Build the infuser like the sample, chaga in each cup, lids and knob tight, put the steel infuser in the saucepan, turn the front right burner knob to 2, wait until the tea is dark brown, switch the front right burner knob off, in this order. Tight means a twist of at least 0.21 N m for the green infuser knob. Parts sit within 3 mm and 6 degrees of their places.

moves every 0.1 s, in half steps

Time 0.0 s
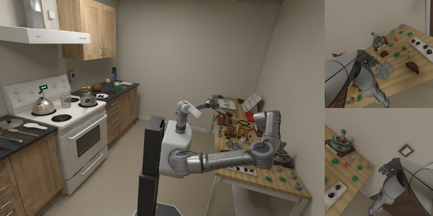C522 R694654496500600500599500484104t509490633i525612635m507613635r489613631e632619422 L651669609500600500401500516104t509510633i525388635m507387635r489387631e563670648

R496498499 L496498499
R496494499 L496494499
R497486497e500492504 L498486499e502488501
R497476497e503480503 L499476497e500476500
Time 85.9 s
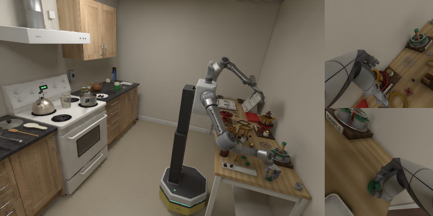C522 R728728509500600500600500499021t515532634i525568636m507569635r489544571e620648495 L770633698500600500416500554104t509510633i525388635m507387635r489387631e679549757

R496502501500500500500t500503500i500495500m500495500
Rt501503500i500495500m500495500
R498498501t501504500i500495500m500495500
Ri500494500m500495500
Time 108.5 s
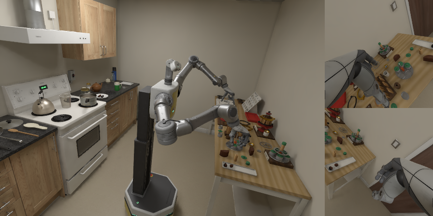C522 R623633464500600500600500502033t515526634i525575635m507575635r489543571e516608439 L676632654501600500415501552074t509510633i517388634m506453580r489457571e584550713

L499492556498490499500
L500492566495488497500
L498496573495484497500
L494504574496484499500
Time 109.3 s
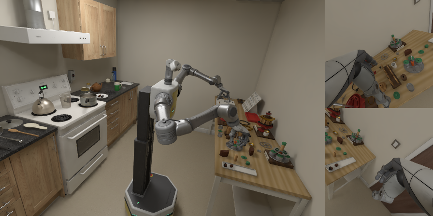C522 R623633465500600500600500502033t515526634i525575635m507575635r489543571e516608439 L676639683501599489405505531074t509510633i517388634m506453580r489457571e572576735

L494570516488490508500e508606529
L499578482486496510500e526620518
L503584451485500513500e539636506
Re506504500 L510580418487506512500e558644486
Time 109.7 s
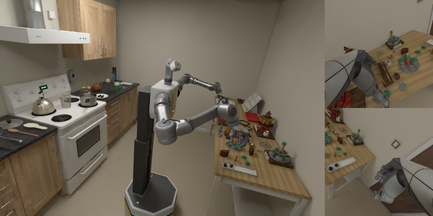C522 R623633465500600500600500502033t515526634i525575635m507575635r489543571e516608439 L676656676493597478404500529074t509510633i517388634m506453580r489457571e576601740

L516574387489510511500e575638464
L518562358490514509500e588628442
L515548332491520507500e598614421
L508534313495524505500e605600400
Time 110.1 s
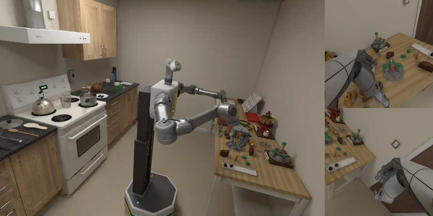C522 R623633465500600500600500502033t515526634i525575635m507575635r489543571e516608439 L680670644483595473409495541074t509510633i517388634m506453580r489457571e595629728

L501518302499526502500e607576385
L491506297501530498500
L481494298504530493500
L470484303506530490500
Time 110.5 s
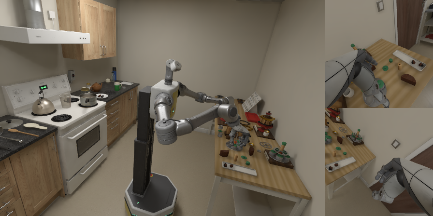C522 R623633465499600500600501502033t515526634i525575635m507575635r489543571e516607439 L678671599479596480420495560074t509510633i517388634m506453580r489457571e617642701

R496498501 L458478314507530488500
L450474327508530485500
L446472343508528483500
L442470360508526483500
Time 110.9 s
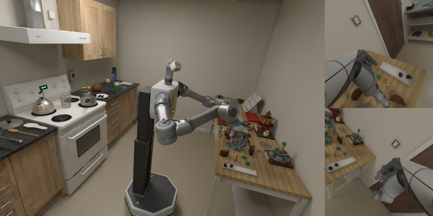C522 R623633464500600500600500502033t515526634i525575635m507575635r489543571e516607439 L667666562486599491435497576074t509510633i517388634m506453580r489457571e631642671

L442470381508524483500
L443474402506520484500
L448478419504516486500
L458482437505514488500
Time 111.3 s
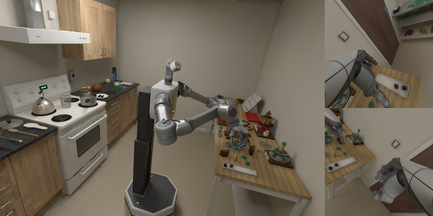C522 R623633464500600500600500502033t515526634i525575635m507575635r489543571e516607439 L656661541496600499447499585074t509510633i517388634m506453580r489457571e636638650

L467484455504510491500
L476490473501506496500
L489494489499504498500
hold
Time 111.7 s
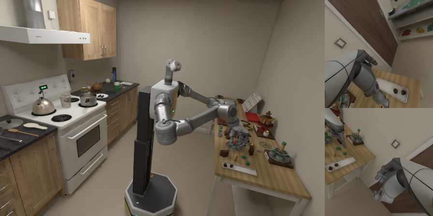C522 R623633464500600500600500502033t515526634i525575635m507575635r489543571e516607439 L653659535500600500451500587074t509510633i517388634m506453580r489457571e636636642

L499498504
hold
hold
hold
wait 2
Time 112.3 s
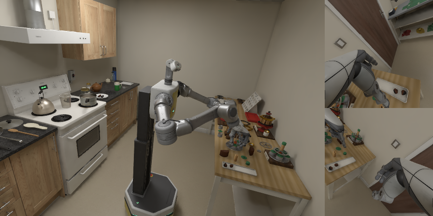C522 R623633464500600500600500502033t515526634i525575635m507575635r489543571e516607439 L653659535500600500451500587074t509510633i517388634m506453580r489457571e636636642

L501498504
hold
hold
hold
L497514503t501495501i500503501
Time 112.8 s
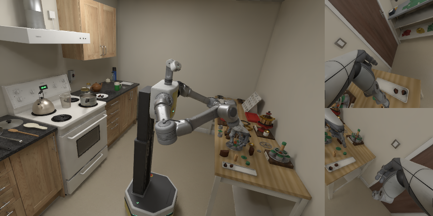C522 R623633464500600500600500502033t515526634i525575635m507575635r489543571e516607439 L653659536500600500451500587074t509510633i517388634m506453580r489457571e636636643

L497528503t501492501i499506501
L497534503t502490501i500509501
L497536503t502490500i500510500
L497540503t501491500i500510500
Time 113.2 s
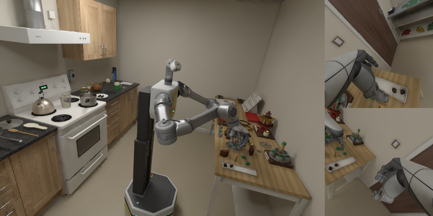C522 R623633464500600500600500502033t515526634i525575635m507575635r489543571e516607439 L653666536500600500451500587057t511498634i516399636m506453580r489457571e634640643

L497544503t502491500i500510500e492520502
L497548503t502491500i500510500
L497550503t502491500i500510500
L497554503t502491500i500510500
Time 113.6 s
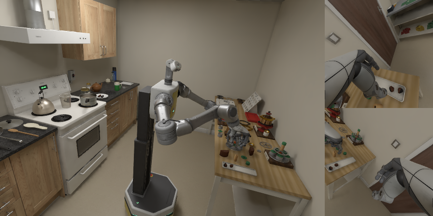C522 R623633464500600500600500502033t515526634i525575635m507575635r489543571e516608439 L652677536500600500451500587039t512487634i516412636m506453580r489457571e632646644

L497552503t502491500i500510500
L497552503t501492500i500505500
L497554503t500503500
L497554503t500489498i501516497m500500499r500500499
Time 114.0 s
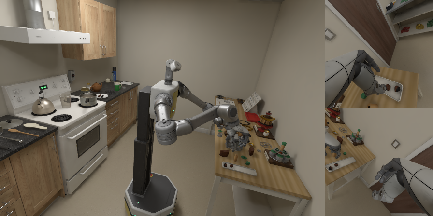C522 R623633464500600500600500502033t515526634i525575635m507575635r489543571e516608439 L652688536500600500451500587026t514478634i516420636m506453580r489457571e629653645

L497552503t500501500i500502500m501500500r500499500
L497552503t500498500i499499500m500500501
L496552501i499494501m500500501
L497552503
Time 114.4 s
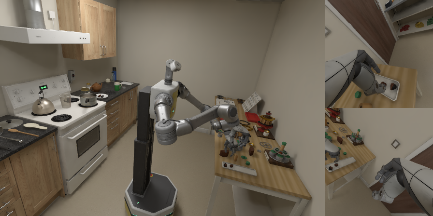C522 R623633464500600500600500502033t515526634i525575635m507575635r489543571e516608439 L652700536500600500451500587023t514477634i516424635m507453580r489456571e625659645

L497550503r500501500
L497546503e489516497
L497542503
L497536503
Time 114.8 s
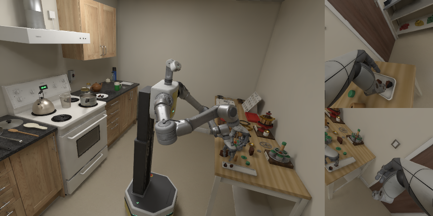C522 R623633464500600500600500502033t515526634i525575635m507575635r489543571e516608439 L652712536500600500451500587023t514477634i516423636m507453580r489457571e622663645

L499528502
L499524502
L499524502
L499514502
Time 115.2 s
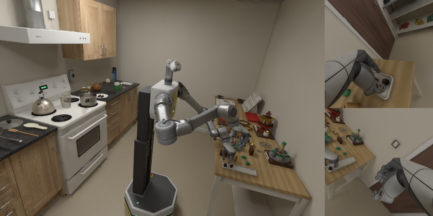C522 R623633464500600500600500502033t515526634i525575635m507575635r489543571e516608439 L651718536500600500451500587023t514477634i516423636m507453580r489457571e620666644

L499504502
hold
hold
L503516503t500498500i500502500
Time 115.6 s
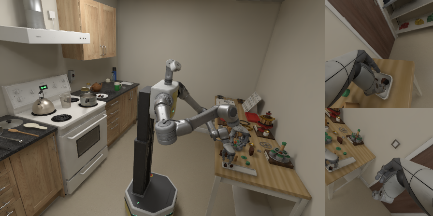C522 R623633464500600500600500502033t515526634i525575635m507575635r489543571e516608439 L652720536500600500451500587023t514477634i516423636m507453580r489457571e620666644

L508532506499500498500t501495500i500505500
L505532505i500506500
L501524504t501496500i500506500
L499514502t500496500i500506500
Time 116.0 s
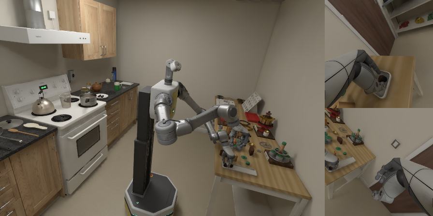C522 R623633464500600500600500502033t515526634i525575635m507575635r489543571e516608439 L653726536500600500451500587015t515472634i516428636m507453580r489457571e618669644

Li500506500
Lt501496500i501506500
Lt500499500i500503499
Lt500496499i500505498m500500498r500499498
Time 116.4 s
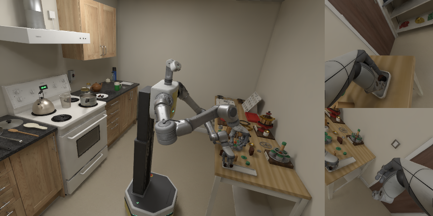C522 R623633464500600500600500502033t515526634i525575635m507575635r489543571e516608439 L653727536501600500451500587011t515470634i517433636m507453580r489457571e617669644

Lt500496499m500500497r500500497
Lt501493499i501505499m500500496r500500497
Lt501494499m500500497r500500497
Lm500500497
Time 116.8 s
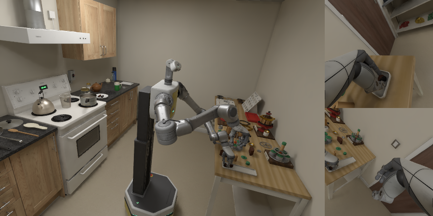C522 R623633464500600500600500502033t515526634i525575635m507575635r489543571e516608439 L653727536501600500451500587010t515469634i517433636m507453576r489456567e617669644

hold
L499492502m500500498r500499499
L499482504
L500458508500498500500
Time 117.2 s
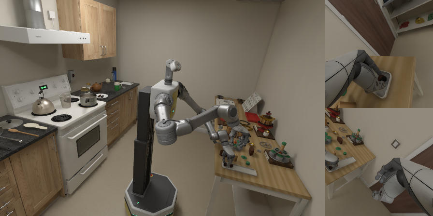C522 R623633464500600500600500502033t515526634i525575635m507575635r489543571e516608439 L653725536501600500451500587011t515469634i517433636m507453574r489456566e618668644

L501436518500496500500
L508430552500492500500e521472546
L518438588500488500500e518474578
L523462612501486502500e505482594
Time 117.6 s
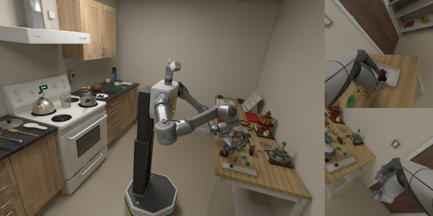C522 R623634464500600500600500502033t515526634i525575635m507575635r489543571e516607439 L656711549501600500444501583011t515469634i517433636m507453574r489455566e621664655

L524484622501484502500e493490600
L524496624500486500500
L527500625500486500500
L526500624501486502500
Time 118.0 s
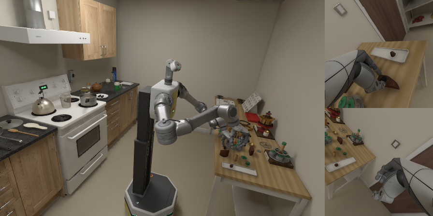C522 R623633464500600500600500502033t515526634i525575635m507575635r489543571e516608439 L662710576501600499435501576011t515469634i517433636m507453574r489455566e618662678

L524500624501486502500
L524500624502484499500
L524502624502484499500e469468583
L524502622500486500500
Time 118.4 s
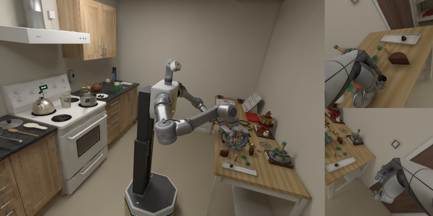C522 R623633464500600500600500502033t515526634i525575635m507575635r489543571e516608439 L666710599501600500428501569011t515469634i517433636m507453574r489455566e610657698

L526500622500486500500
L526500622501486502500
L526498622500486500500
L524500622500486500500
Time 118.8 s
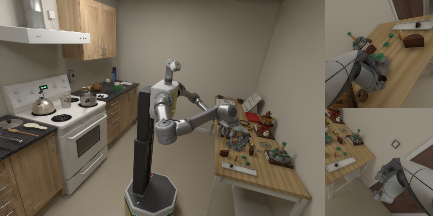C522 R623633465500600500600500502033t515526634i525575635m507575635r489543571e516608439 L672710626501600499421501562011t515469634i517433636m507453574r489455566e602648714

L524502622502486499500
L525506620502486499500
L522514610500486500500e476464534
L516526581500490500500
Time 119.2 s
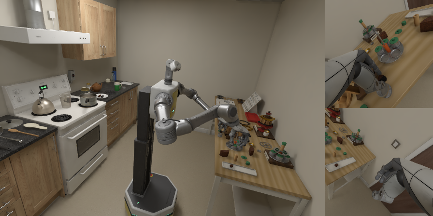C522 R623633465500600500600500502033t515526634i525575635m507575635r489543571e516608439 L678712651500600499415501553011t515469634i517433636m507453574r489455566e594639725

L508532550502494499500
L502522522
hold
L498498499500500500500
L498498499
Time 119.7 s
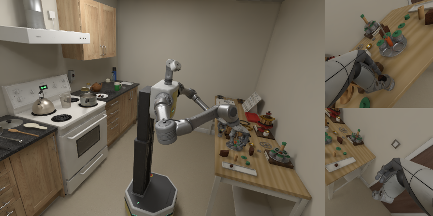C522 R623633465500600500600500502033t515526634i525575635m507575635r489543571e516608439 L679717658500600500414500551011t515469634i517433636m507453574r489455566e593639726

hold
hold
hold
L498498499
L499498496
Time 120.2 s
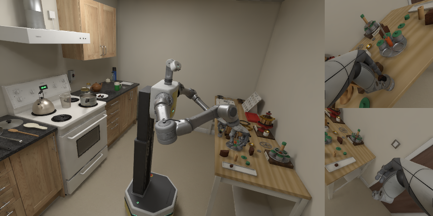C522 R623633465500600500600500502033t515526634i525575635m507575635r489543571e516608439 L679717658500600500414500551011t515469634i517433636m507453574r489455566e593640726

hold
hold
hold
L499510502t501497499i500502499
L497520503t500501500i500501500
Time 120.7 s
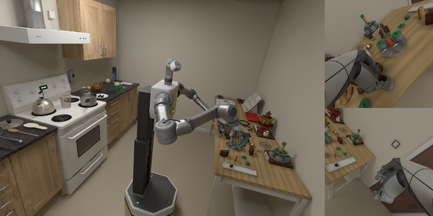C522 R623633465500600500600500502033t515526634i525575635m507575635r489543571e516608439 L680718658500600500414500551011t515470634i517433636m507453574r489455566e593640725

L497516503i500499500
hold
Lt500501500i500499500
Li500498500
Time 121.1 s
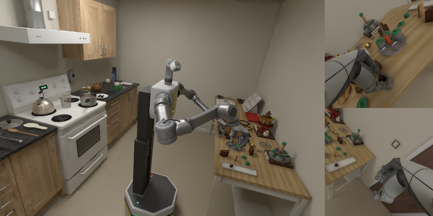C522 R623633465500600500600500502033t515526634i525575635m507575635r489543571e516608439 L679720658500600500414500551013t515471634i517432636m507453574r489455566e593642725

Lt499505500i499495500
Lt499507500i500490500m500500502r500501503
L500494500t499505500i499492500m500501504r500501504
L498488494t500501500m500501504r500501504
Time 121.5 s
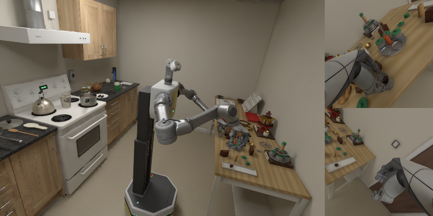C522 R623633465500600500600500502033t515526634i525575635m507575635r489543571e516608439 L680720658500600500414500551023t514477634i517423636m507453576r489456569e593642725

L493484467500498500500m500500502
L490480434m500500502
L485482402500496500500r500500501
L483488380500494500500m500499502
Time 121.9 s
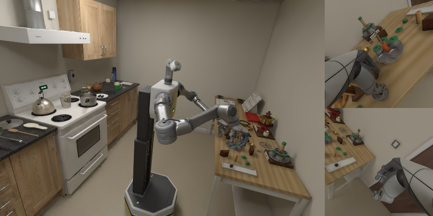C522 R623633465500600500600500502033t515526634i525575635m507575635r489543571e516608439 L678716648500600500413500550023t514476634i516422636m507454579r489457571e596647720

L482490370500494500500
L480490369500494500500
L480490370500494500500e544550411
L482490370500494500500e546544404
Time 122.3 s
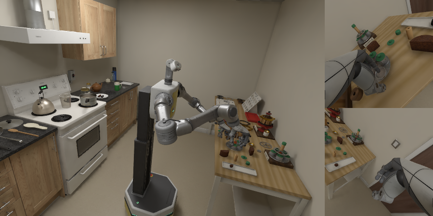C522 R623633465500600500600500502033t515526634i525575635m507575635r489543571e516607439 L675715620500600500411500545023t514476634i516422636m507453580r489457571e604660703

L483490372500494500500e542542397
L481490372500494500500e536540390
L482490374499494498500e532532385
L481490372499494498500e529524382
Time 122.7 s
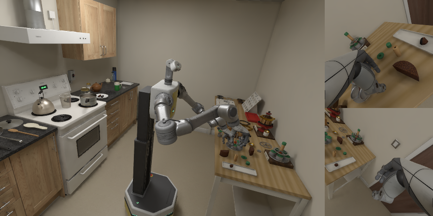C522 R623633464500600500600500502033t515526634i525575635m507575635r489543571e516608439 L671713591500600500409500541023t514476634i516422636m507453580r489457571e612668680

L482490374500494500500e524518377
L481492372500494500500e519512374
L481492372499494498500e514504373
L482494374499494498500e508498373
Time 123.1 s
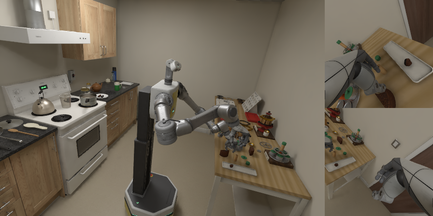C522 R623633464500600500600500502033t515526634i525575635m507575635r489543571e516608439 L667711559500600500407500536023t514476634i516422636m507453580r489457571e616671653

L483504378499494498500e498494374
L483518388499494498500e488492383
L487538425498496499500
L494548464
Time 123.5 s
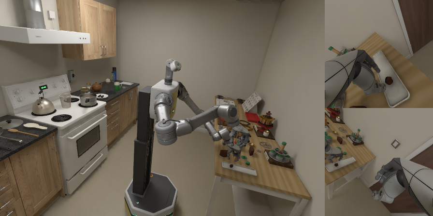C522 R623633464500600500600500502033t515526634i525575635m507575635r489543571e516607439 L664716536500600501405500532023t514476634i516422636m507453580r489457571e614670630

L498532492
hold
hold
L499500504
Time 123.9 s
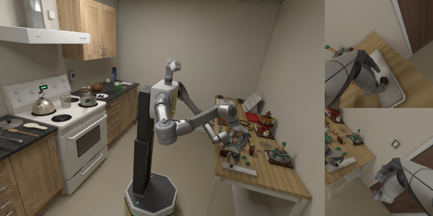C522 R623633465500600500600500502033t515526634i525575635m507575635r489543571e516607439 L664720534500600500405500532023t514476634i516422636m507453580r489457571e612671628

L501502502t500497500i500504500
L504518507500498500500t501494500i500507500
L506532513i500507500
L506534513t501495500i500507500
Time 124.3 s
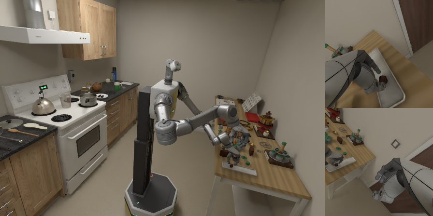C522 R623633464500600500600500502033t515526634i525575635m507575635r489543571e516607439 L665724535500600500405500531015t515471634i516428636m507453580r489457571e611672628

L502524506t501495500i501507500
L499512502i501507500
Lt500498499i500504499
Lt500496499i500506498m500500498r500500498
